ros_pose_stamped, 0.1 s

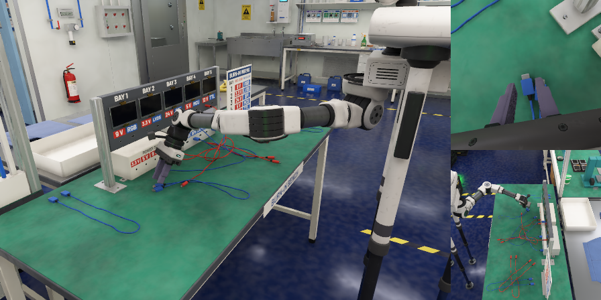R 839 287 49, 24 45 -86, 90 -44 2, 29. Base. Camera 165 1074 587, 42 -82 -39, -89 -46 -1
pose: {position: {x: 0.8394, y: 0.2872, z: 0.0485}, orientation: {x: -0.816, y: -0.515, z: -0.226, w: 0.130}}
gripper: {position: 0.0286}
base: {forward: 0.0000, left: 0.0000, turn_left: 0.000}

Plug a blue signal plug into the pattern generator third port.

pose: {position: {x: 0.8446, y: 0.2991, z: 0.0355}, orientation: {x: -0.814, y: -0.518, z: -0.226, w: 0.131}}
base: {forward: 0.0002, left: 0.0000, turn_left: 0.000}
